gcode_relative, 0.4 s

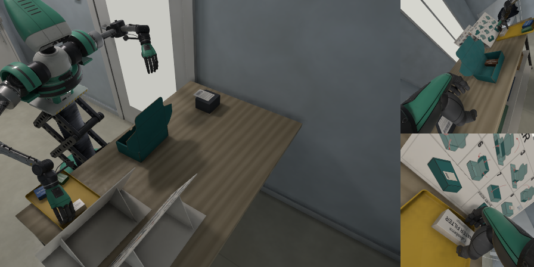R 546 -552 860, -5 -20 -98, 96 -28 0, 60, tips 15 10 124, 21 85 126, 4 85 126, -12 85 121, -28 87 109. L 457 274 1087, 12 -12 -99, -69 70 -17, 50, tips 14 -15 124, 21 -79 125, 4 -80 125, -13 -80 122, -27 -82 109. Base. Camera 1356 -885 1931, -32 65 -69, 90 43 -1

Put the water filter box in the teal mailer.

T1 G91 G1 X0.2 Y0.1 Z-4.7 A0.0 B0.0 C0.0 S59.2
T1 M100 (thumb) 0.0 1.1 0.0
T1 M100 (index) 0.0 -1.7 0.0
T1 M100 (middle) 0.0 -2.2 0.0
T1 M100 (ring) 0.0 -1.4 0.0
T1 M100 (little) 0.0 -1.5 0.0
T2 G91 G1 X0.0 Y0.0 Z0.0 A0.0 B0.0 C0.0 S50.0
